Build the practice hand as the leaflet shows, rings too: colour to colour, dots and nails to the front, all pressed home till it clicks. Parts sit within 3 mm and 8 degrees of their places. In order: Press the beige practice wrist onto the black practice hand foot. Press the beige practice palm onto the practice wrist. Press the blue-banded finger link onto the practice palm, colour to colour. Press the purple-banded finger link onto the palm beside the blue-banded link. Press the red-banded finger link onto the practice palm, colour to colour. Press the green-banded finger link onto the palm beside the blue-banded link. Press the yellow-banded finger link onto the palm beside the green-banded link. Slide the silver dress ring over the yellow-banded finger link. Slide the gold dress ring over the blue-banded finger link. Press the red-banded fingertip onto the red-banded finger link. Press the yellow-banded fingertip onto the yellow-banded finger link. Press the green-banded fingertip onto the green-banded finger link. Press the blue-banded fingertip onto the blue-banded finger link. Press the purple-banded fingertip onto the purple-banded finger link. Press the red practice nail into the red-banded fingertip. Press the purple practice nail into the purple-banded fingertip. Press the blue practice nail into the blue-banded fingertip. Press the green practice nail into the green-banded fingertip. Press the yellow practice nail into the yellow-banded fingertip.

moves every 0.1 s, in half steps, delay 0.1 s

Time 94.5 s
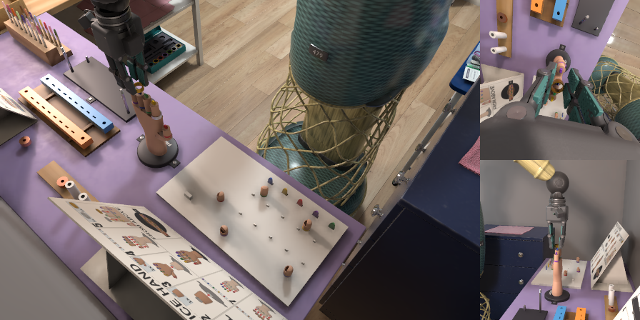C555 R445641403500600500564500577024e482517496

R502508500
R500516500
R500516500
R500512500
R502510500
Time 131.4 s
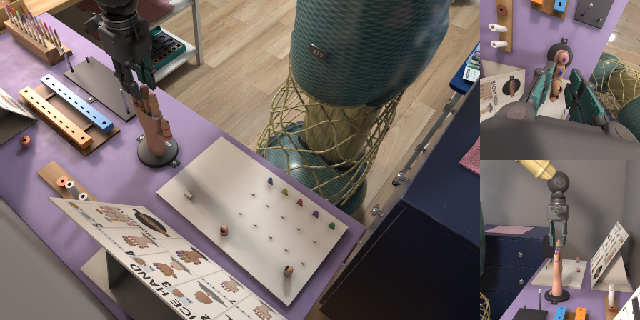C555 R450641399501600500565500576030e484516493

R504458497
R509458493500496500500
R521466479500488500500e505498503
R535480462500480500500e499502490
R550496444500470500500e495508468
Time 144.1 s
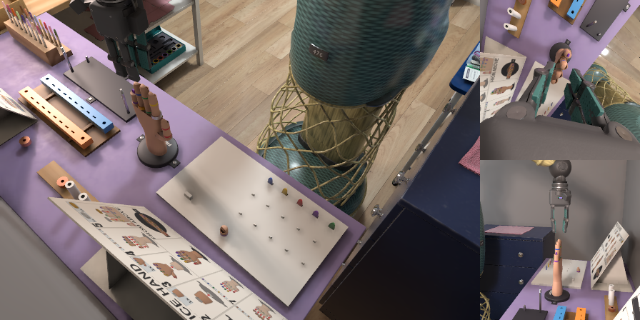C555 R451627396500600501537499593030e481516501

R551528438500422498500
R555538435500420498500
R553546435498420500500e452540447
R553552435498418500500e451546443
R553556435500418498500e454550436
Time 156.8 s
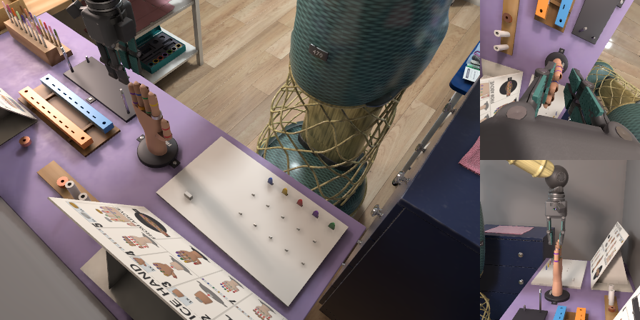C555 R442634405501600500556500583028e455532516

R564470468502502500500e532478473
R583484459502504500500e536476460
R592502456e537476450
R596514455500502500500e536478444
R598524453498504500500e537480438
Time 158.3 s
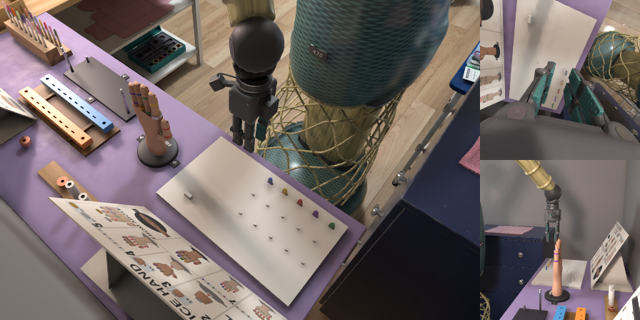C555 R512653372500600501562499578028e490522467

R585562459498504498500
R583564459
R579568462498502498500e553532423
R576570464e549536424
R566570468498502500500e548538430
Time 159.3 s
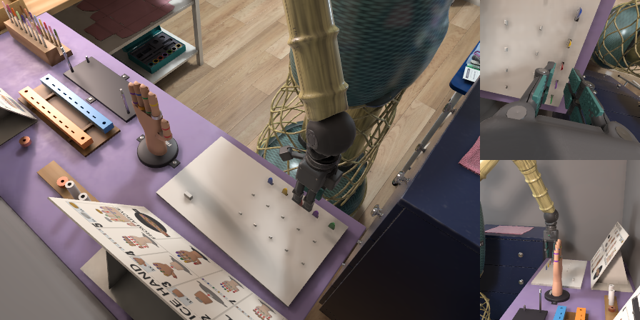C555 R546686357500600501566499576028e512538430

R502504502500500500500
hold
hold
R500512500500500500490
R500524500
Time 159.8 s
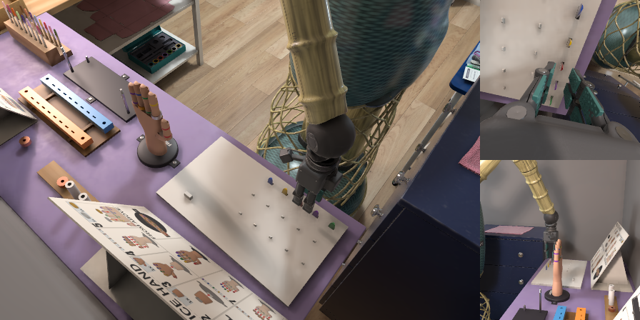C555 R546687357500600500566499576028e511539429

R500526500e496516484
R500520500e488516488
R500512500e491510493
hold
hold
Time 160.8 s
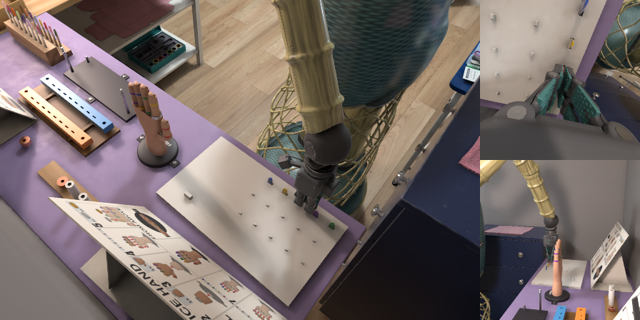C555 R546692357500600501566499575004e510543426

R500498500
R500486500
R498468502
R489448506
R477436509e468468545
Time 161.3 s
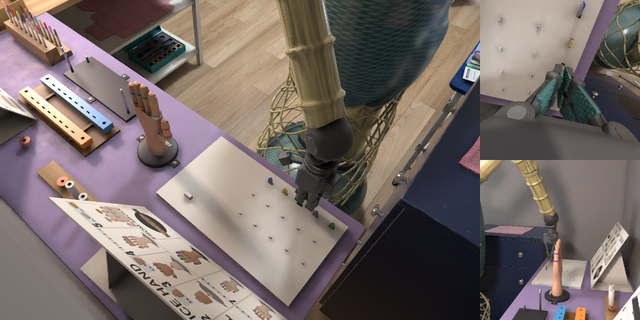C555 R546688357500600500565500576003e510541428

R456426517e450466558
R435424526e442464569
R422426532e439466576
R418430534e439470578
R414438535e439478578
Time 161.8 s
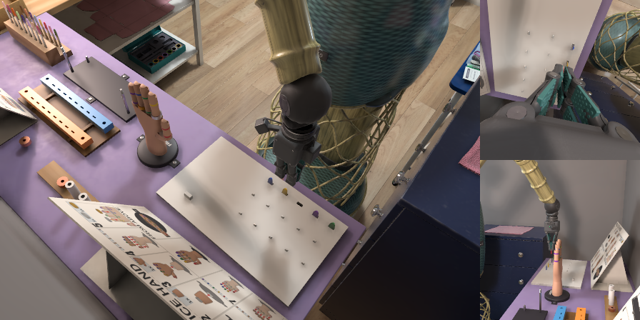C555 R530668363501600500565500576003e497531445

R410442534502498502500e443482577
R408444536e445486577
R408446536e447488577
R406450536e449492576
R404452537e451496576
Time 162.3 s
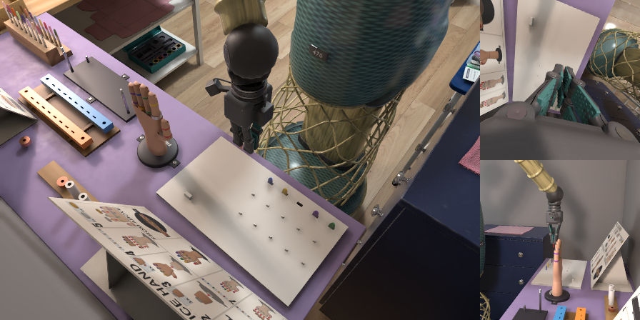C555 R506652372501600500565500576003e481526466

R403454539e453498576
R405456539e456500573
R405460539e460504571
R406464536500498500500e461508566
R418470533e468508555
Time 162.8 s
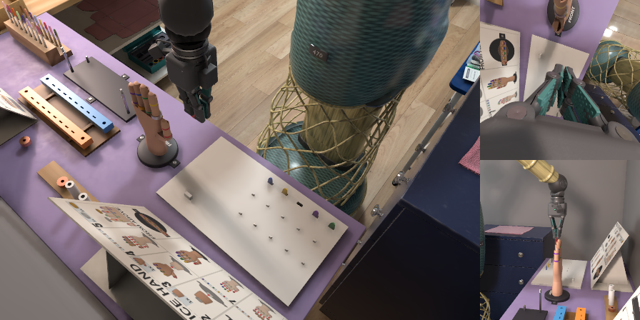C555 R480640383501600500565499576003e468527487

R431480526e476508540
R450498518e483508521
R471516508e486510504
R488536504e490510489
R496550501e491510481
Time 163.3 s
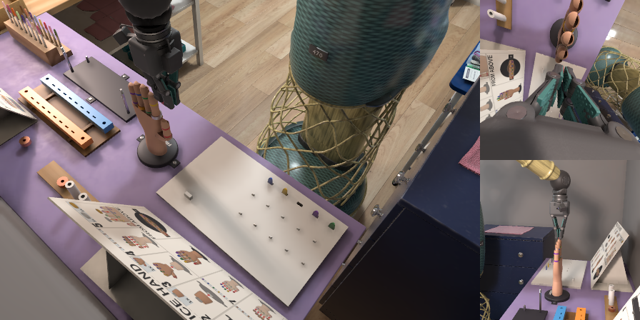C555 R466639388501600500564499577003e461529497

R500544500e493510481
R502530500e496508486
R502516500e497504492
hold
hold
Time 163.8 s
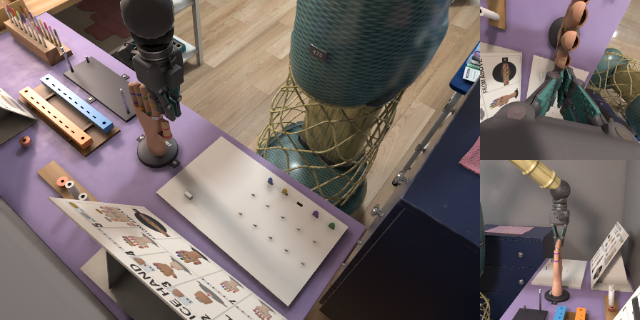C555 R466648388501600500564499577003e459531493

hold
R500508500
R500516500
R498516498
R497510496
R499508496
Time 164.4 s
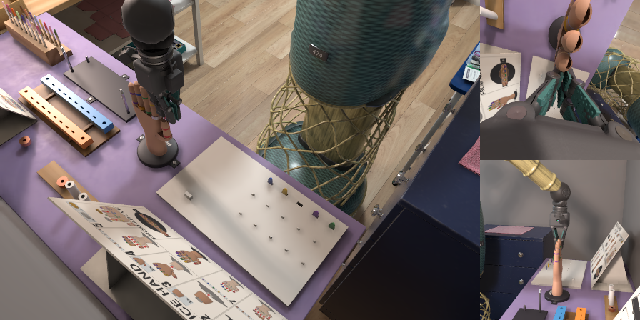C555 R465651388501600500564499577003e459532492

R500506498
R500506500
R500506502
R502506500
hold
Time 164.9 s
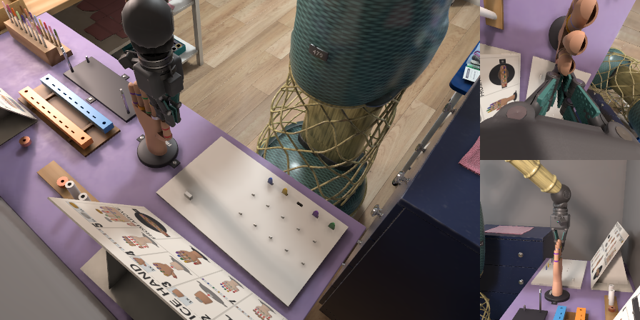C555 R465652388501600500564500577003e459532491

R500500500
hold
hold
R500506500
R502514500e495506493
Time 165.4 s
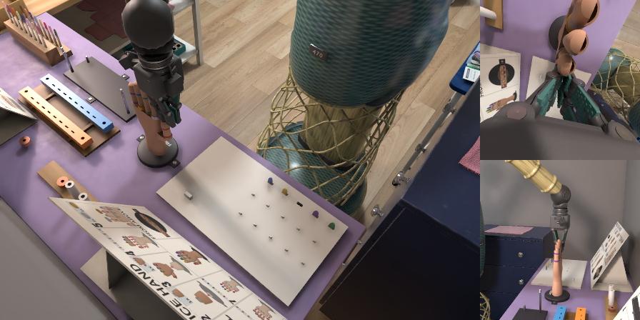C555 R465653388501600500564500577003e459532490

R500518500e495508493
R500522500e495508493
Re493508493
hold
R498512500
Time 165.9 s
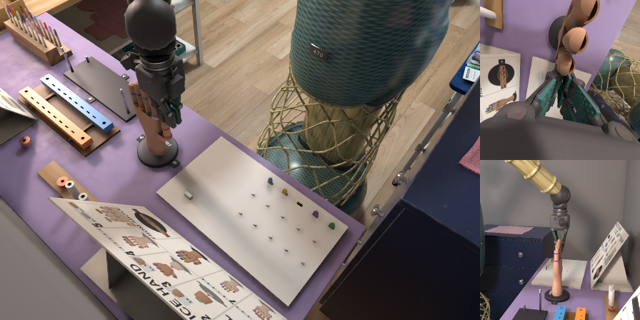C555 R466653387500600500564500577003e459532489

R498506500
R498500500
R500498500500500500500
R500498500
hold
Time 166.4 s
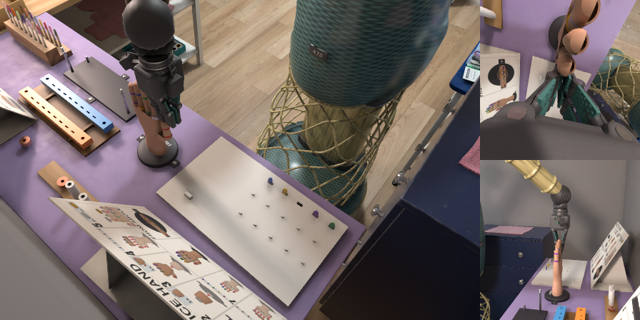C555 R465653388501600500564499577003e458533490

hold
R500498500500500500512
hold
hold
hold
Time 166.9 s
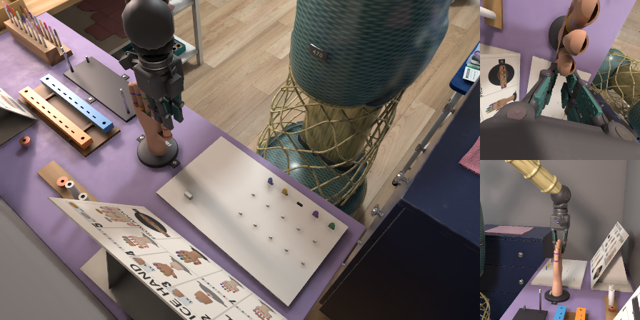C555 R465653388501600500564499577018e458532490

R500492500
R500478500e501498510
R502460500e503494520
R502442500e508488525
R502436500e512486525
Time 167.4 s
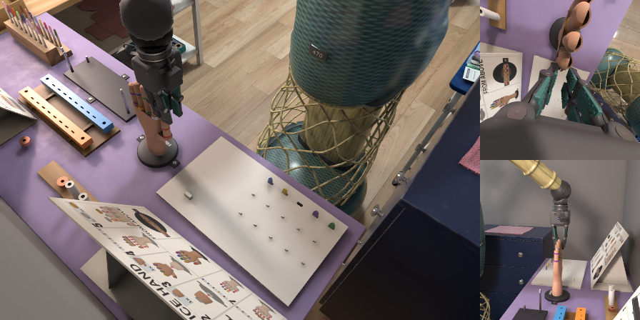C555 R465647388501600500564499577018e459532493

R502444500500498500500e509488521
R512466496500488500500e503496510
R525490490500472500500e493506493
R544512481500454500500e485518478
R561524475500436500500e479524465
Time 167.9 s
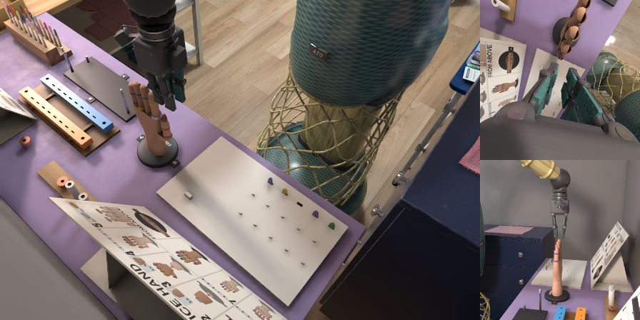C555 R469637386501600500552500585018e460530496

R572532471500424500500e475530455
R576536468500420500500e474534447
R574540469500420500500e477538443
R576542470500418500500e479540440
R576542470500418498500e483542438
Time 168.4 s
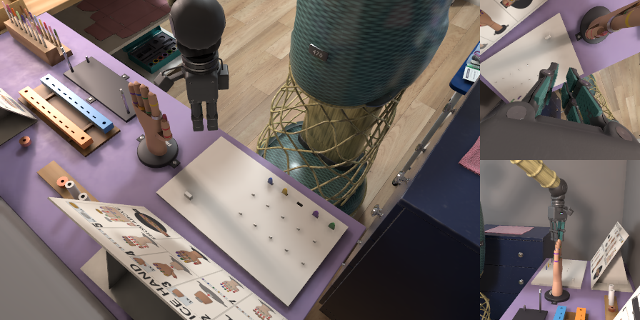C555 R488646378500600501483499599018e454538484

R576544470500418498500e484542434
R576546468500418498500e487544429
R576546468500420500500e491546428
R576546470498420500500e497550428
R576546470498418498500e500550429
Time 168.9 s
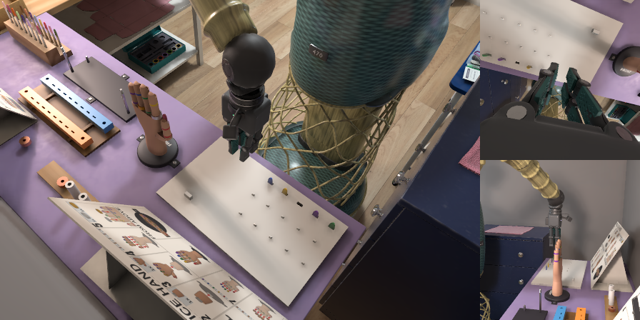C555 R509659370500600501419499559018e452549465

R578546470500418498500e505552424
R576548468500418498500e509554424
R576550468500418498500e513556423
R576550468498420500500e517558425
R574550471498422500500e521560426
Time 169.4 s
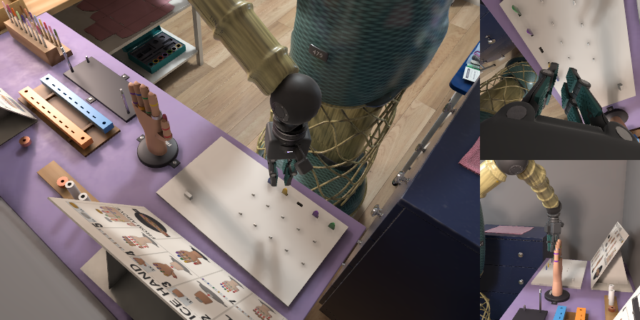C555 R530671362500600501401500485018e454563444

R571552473500424500500e524558430
R563548474500430498500e525552438
R551542478498444498500e521546450
R538532484498460498500e515536465
R523524492500476500500e511524478
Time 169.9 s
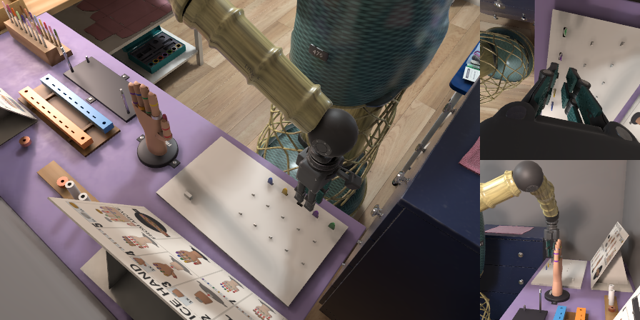C555 R547684355500600501428501430018e460578426

R512516496500488500500
hold
hold
hold
hold
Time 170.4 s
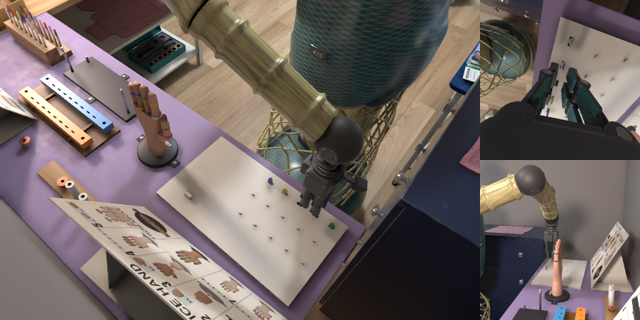C555 R549687354500600501434501424018e462582423

R500506500
R500512500
R500520500
R500524500
R500520500
R500512500
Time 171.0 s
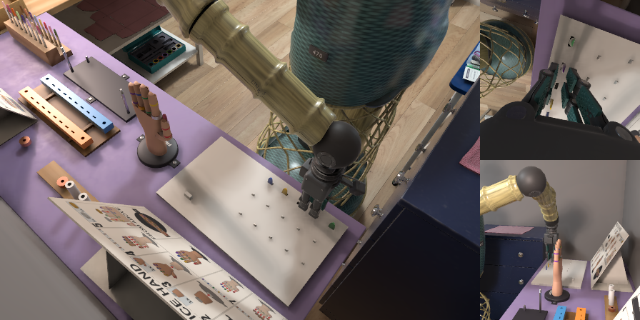C555 R549691354500600501434501425018e462583422

R500506500
hold
hold
hold
R500500500500500500482
hold
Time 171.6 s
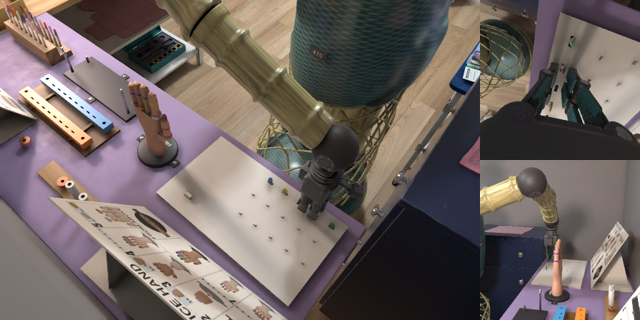C555 R549692354500600501434501425018e463584421

hold
hold
R500492500
R500478500e495494507
R496460503e492486513
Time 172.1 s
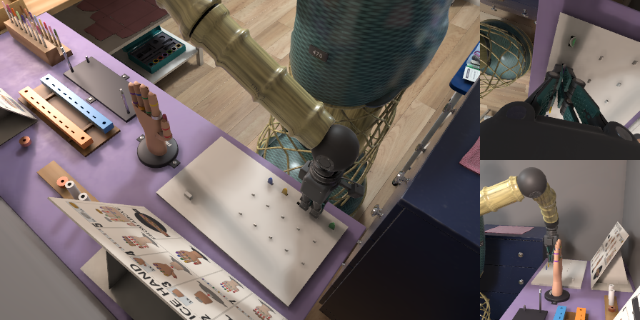C555 R549692354500600501434501425004e463583421

R487446508e484474527
R470434517e472466543
R450428528500498500500e459464561
R434424532e448466574
R427426537e447470579
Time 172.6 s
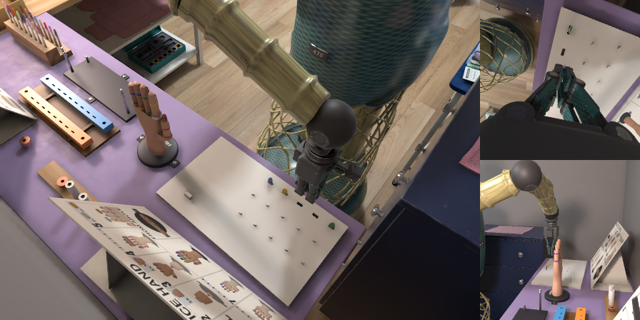C555 R542677358500600500435500424004e456576431

R423432540e448474583
R419436540e448476587
R417440541e452482586
R417442541e454486586
R417444543e456490587
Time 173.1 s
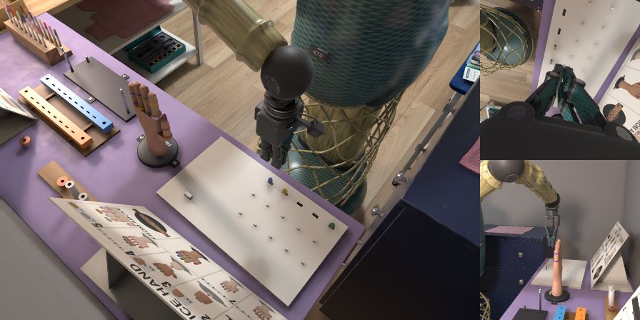C555 R521659368501600500435500424004e442570454

R413444543e459492591
R411448544e461496591
R411450544e465500590
R411452544e469502590
R410454546e473506587
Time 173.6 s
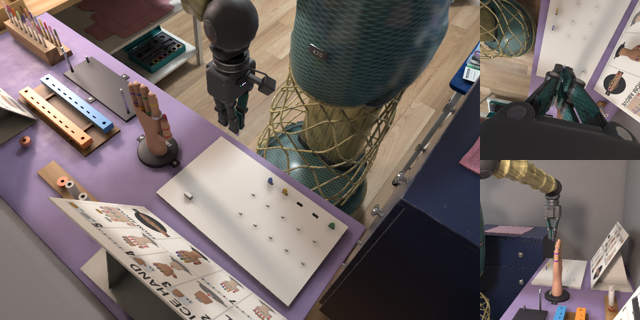C555 R498644380501600500435500424004e431568479

R408456546e475508587
R408458546e478510582
R408462546502498502500e480514580
R406466546e481518578
R404470547e485520575
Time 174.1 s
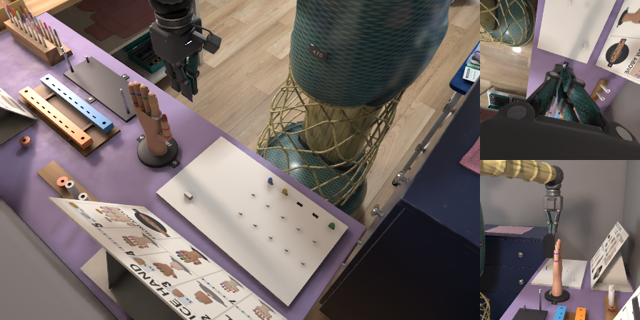C555 R473632392501600500436500424004e424571502

R404476547e485522575
R410488546e487524565
R417500541e488526556
R434516532e490526544
R455532521e490526530
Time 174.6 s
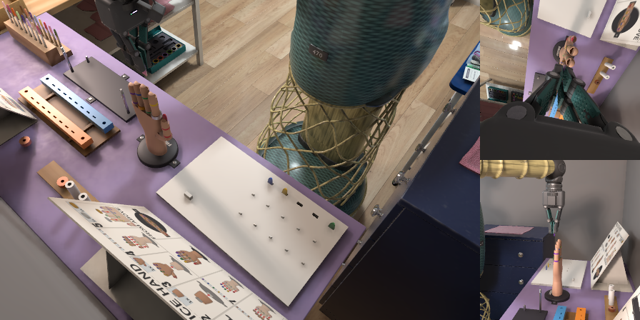C555 R448627405501600500436500423004e420578521

R473536512
R490532503
R498520500
R500508500
hold
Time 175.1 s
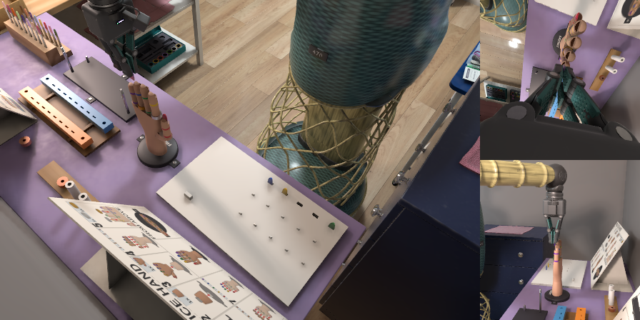C555 R442635408500600501436501423004e418583526

hold
R502508498
R502516498
R500518498
R497512496
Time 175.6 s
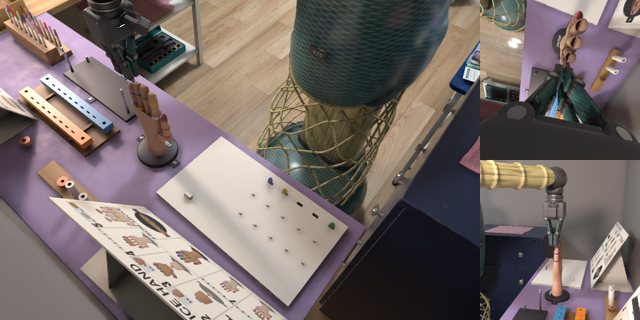C555 R441638408500600501436501423004e418583526

R499506496
R500504498
R500508500
R500508500
hold
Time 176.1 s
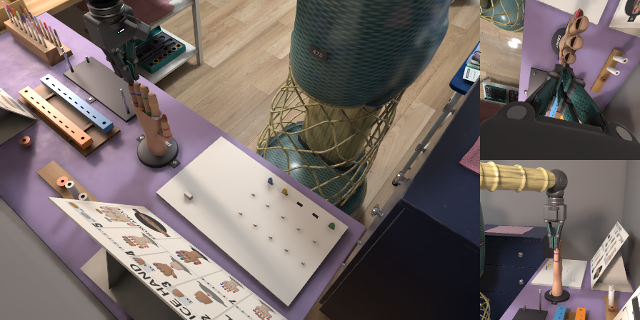C555 R441640407500600501436501423004e417584525

hold
hold
R502508500
R502514500
R500516498
R500522498500500500500
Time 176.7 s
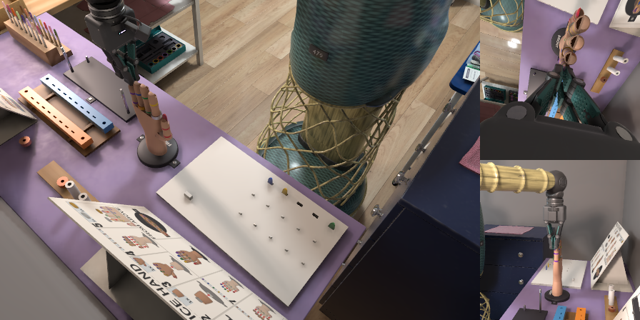C555 R441640408500600500436500423004e417584525

hold
hold
R500512498e495510497
R500504498
R500500498
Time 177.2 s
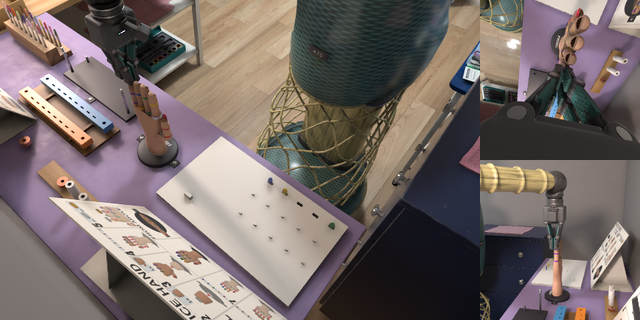C555 R441641407501600500436500423004e417585526

R502496500
hold
hold
R500496500500500500512
hold
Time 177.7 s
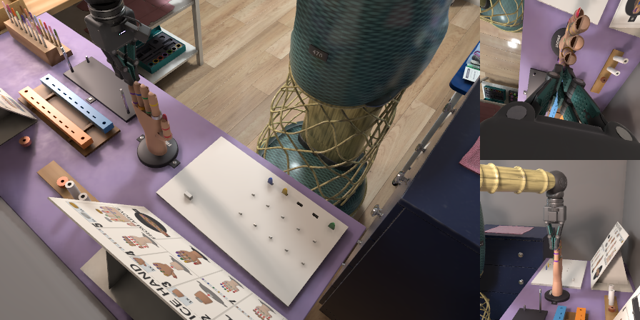C555 R441641407500600500436500423004e417585525

hold
hold
R502498498
R502486498
R502472500
R510458499
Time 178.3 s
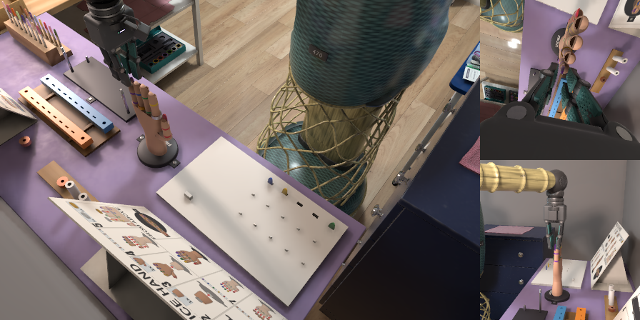C555 R441639407500600500436500423018e417584525

R519450493
R534458485e509476480
R552474480e508480471
R573494473e508478458
R590508466e510476446
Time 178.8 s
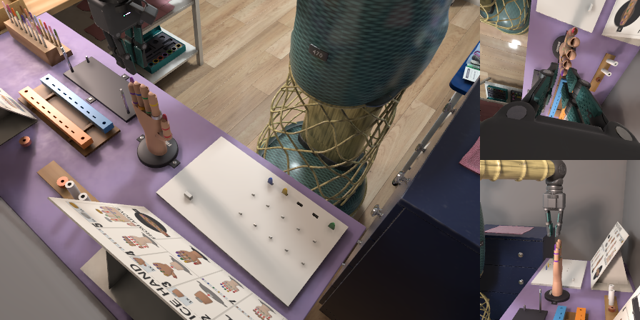C555 R448629405500600500436500423018e420578522

R597522461e511478438
R597534461e512480433
R594542464e512486431
R592548466e511490428
R590552464e513492425
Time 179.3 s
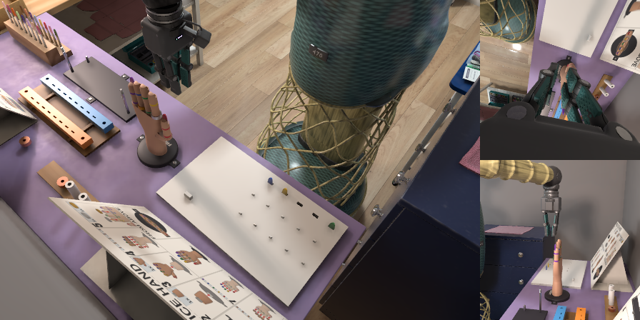C555 R473635395500600501436500423018e423572504

R590554464e517494423
R586560467500502498500e518500420
R584562469e520504418
R580566470e520506418
R580570470e524510416
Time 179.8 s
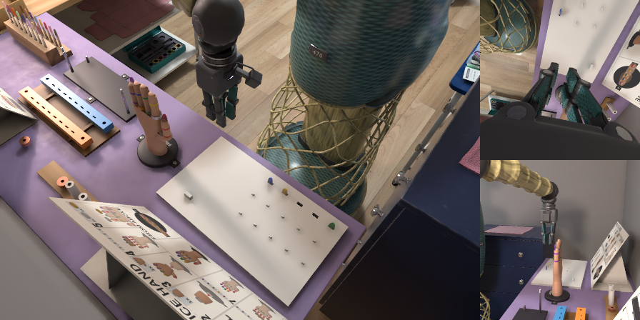C555 R496650386500600501435501424018e428571483

R574574471e524516416
R571580471e524522418
R563582474e525526421
R554582480e522530430
R538574486e516530443
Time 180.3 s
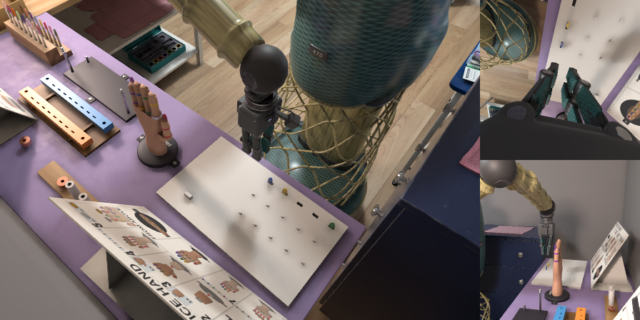C555 R516671379500600501435501424018e435575459

R525564490e510528458
R513546494e504522475
R506530497e500516488
R502514500
hold
